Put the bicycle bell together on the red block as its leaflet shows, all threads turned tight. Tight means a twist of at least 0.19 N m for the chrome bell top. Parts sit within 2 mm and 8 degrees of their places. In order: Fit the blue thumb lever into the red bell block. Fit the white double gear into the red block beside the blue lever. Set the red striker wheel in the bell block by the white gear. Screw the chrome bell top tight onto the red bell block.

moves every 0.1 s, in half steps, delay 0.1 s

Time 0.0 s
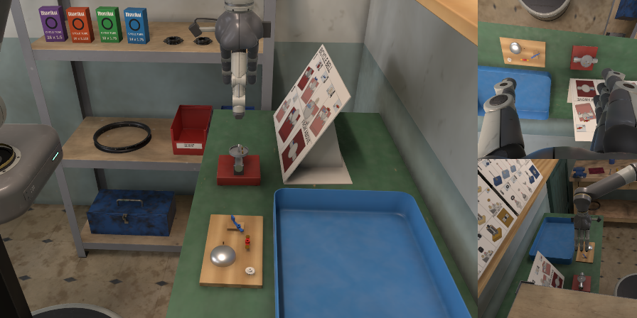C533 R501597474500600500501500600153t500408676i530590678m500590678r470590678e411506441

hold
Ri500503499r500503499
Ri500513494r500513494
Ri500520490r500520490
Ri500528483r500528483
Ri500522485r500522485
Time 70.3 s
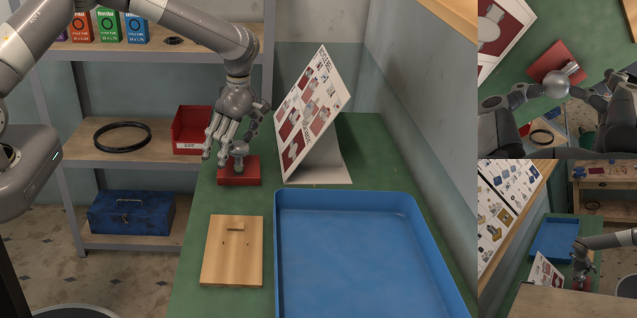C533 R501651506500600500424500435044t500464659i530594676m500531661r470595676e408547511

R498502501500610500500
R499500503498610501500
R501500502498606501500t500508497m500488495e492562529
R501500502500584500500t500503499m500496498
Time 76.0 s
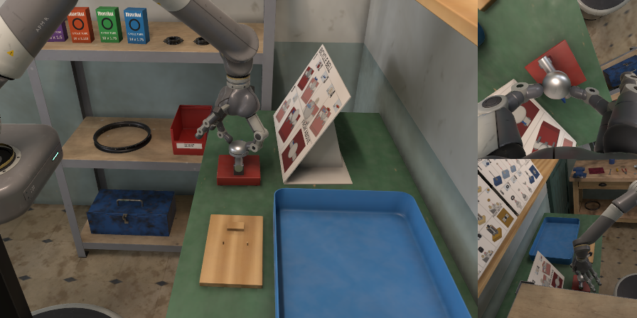C533 R501651507500600500422500563045t500463659i530615664m500531660r470619662e431525466

R500500500500594500500i500495504m500492497r500492505e483502532
R500500500500606500500t500506498m500491497r500493505
R500500500500610500500t500507497m500490496r500494504
R500500500500612500500i500498501m500489496r500495504
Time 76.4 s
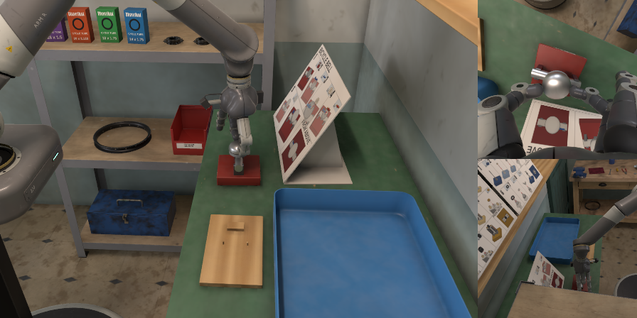C533 R501651507500600500486500599045t500463659i530610668m500531660r470611667e428525472

R499500498500612500500t500508497i500498501r500494504
R499500498500612500500i500497502m500488496r500494504e480508539
R499500498500610500500t500509497i500495503m500487495
R499500498498610501500i500495503m500486495r500496502
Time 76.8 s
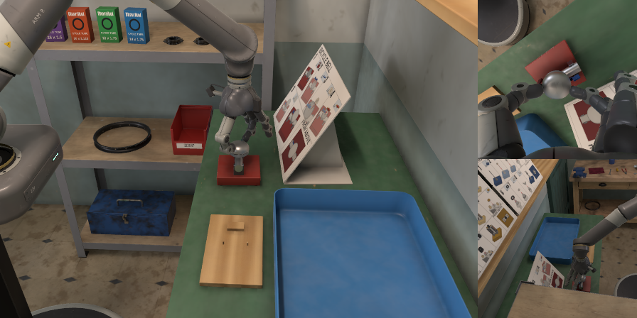C533 R501651507500600500567500574045t500463659i530608670m500532660r470604672e424527480

R499500498498612501500t500510496i500496502m500485494r500496502
R499500498500612500500i500495502m500484494r500496502
R499502498500612500500i500495502r500495502e479516542
R499502498500612500500i500494503
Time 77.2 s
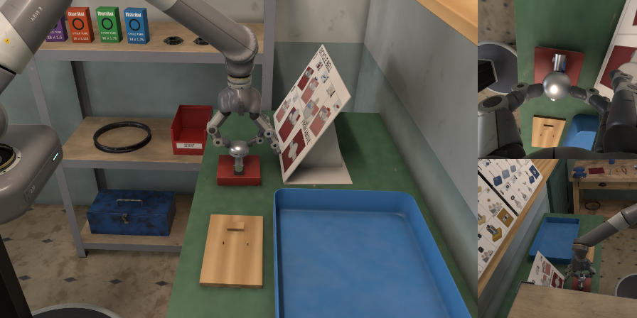C533 R501651507500600500600500496045t500464659i530601673m500532661r470600674e420529487

R497500499499610498500i500495502r500496502
R497500499498610501500
R497502499498612501500e479532546
R497502499500612500500
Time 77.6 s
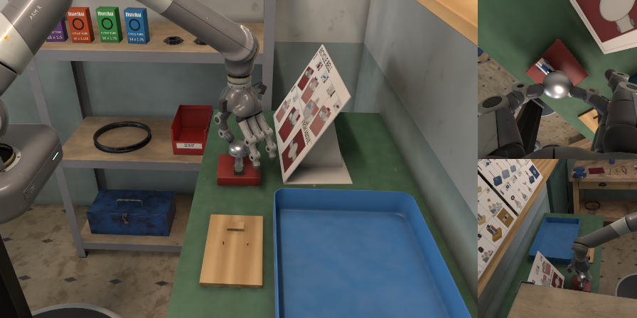C533 R501651507500600500561500421045t500464659i530595676m500532661r470595676e415534497

R497502499500612500500
R497502499500612500500e480542543
R497504499500610500500
R497504499498608501500
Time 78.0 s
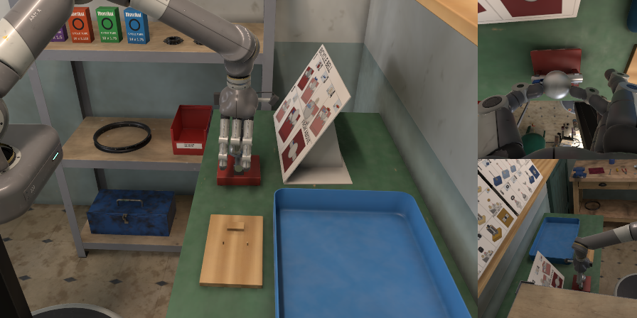C533 R501651507500600500479500402045t500464659i530595676m500532661r470595676e411542506

R498506501498598501500
R498506501500584500500
R498506501500570500500
R500506500500558500500
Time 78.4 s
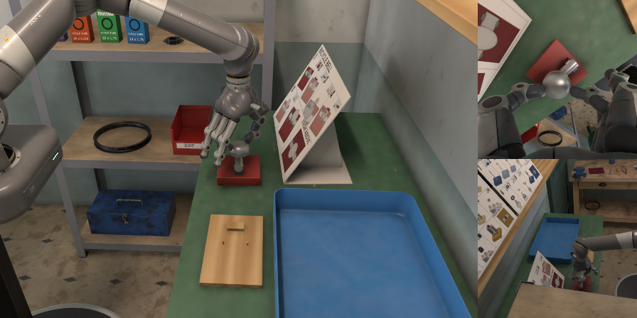C533 R501651507500600500420500440045t500464659i530595676m500532661r470595676e407551513

R500506500500546500500
R498506501500538500500e497526514
R498506501499530503500
R500508500498520501500
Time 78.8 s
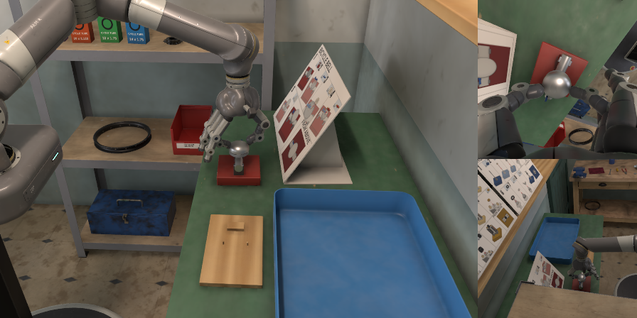C533 R501651507501600500405501470044t500464658i530595676m500531660r470595676e406556517

R501508497500510500500
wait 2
R501504497t500505499m500492498
R501502497t500500501m500499500
R501496497t500499501m500501500
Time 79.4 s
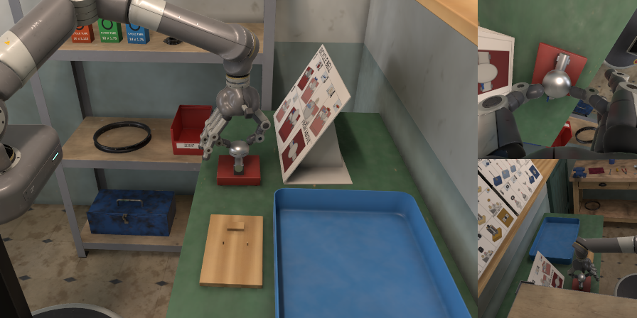C533 R501651507500600500403500476044t500464658i530595676m500531660r470595676e405557517

R501490497
R499480498t500498503i500505498m500506503r500505497
R499470498t500492513i500515492m500514516r500517491
R499458498t500486516i500517491m500515517r500522486
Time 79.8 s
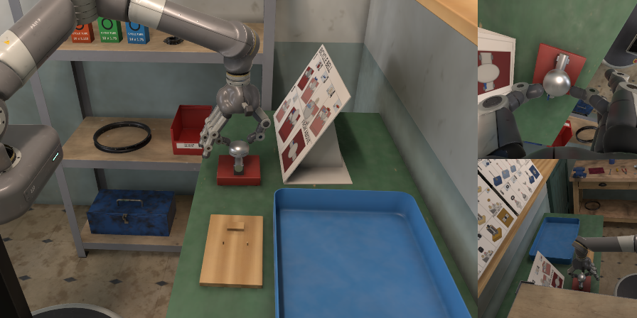C533 R501648507500600500403500476046t500463660i530596675m500533661r470596676e405556517

R500450500t500489513i500516490r500518488
R500444500i500514490r500513490
R500440500t500496503i500512491r500509493
R502444499t500500499
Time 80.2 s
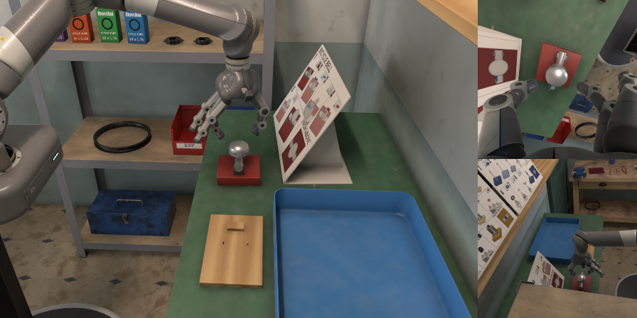C533 R501638507500600500403500476075t500449677i530616664m500548678r470618662e403550515

R501450497t500502498i500504496r500503497
R501462497
R500474500i500501499
Ri500503497
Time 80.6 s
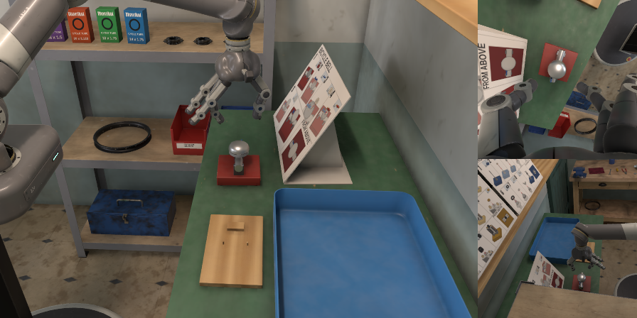C533 R501627507500600500403500476075t500450676i530621660m500548678r470624658e402545512

R500498500i500503497
Ri500505496
hold
Ri500505496
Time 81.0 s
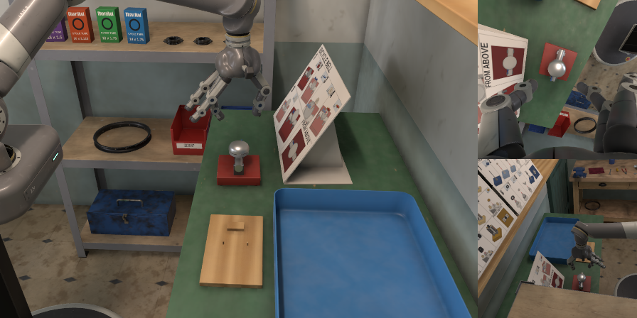C533 R501625507500600500403500476075t500450676i530620661m500548678r470624657e402544511

hold
hold
hold
hold
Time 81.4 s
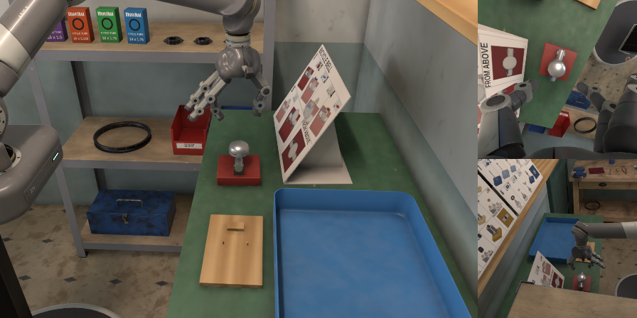C533 R501625507500600500403500476075t500450676i530625657m500548678r470624657e403544511

hold
hold
hold
hold
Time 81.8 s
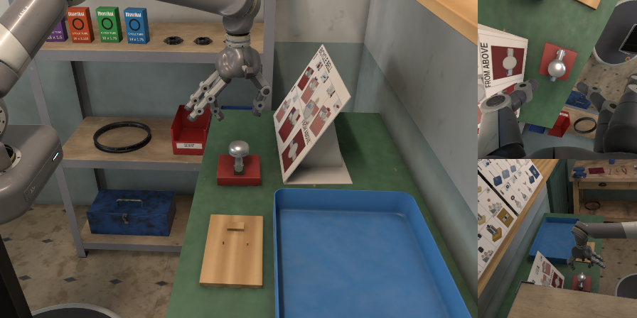C533 R501625507500600500403500476075t500450676i530625657m500548678r470624657e403544511

hold
hold
hold
hold
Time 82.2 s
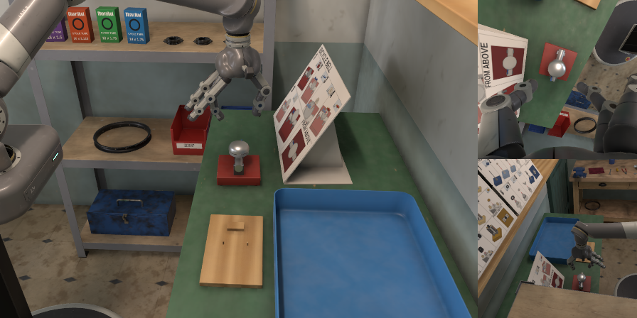C533 R501625507500600500403500476075t500450676i530625657m500548678r470624657e403544511

done
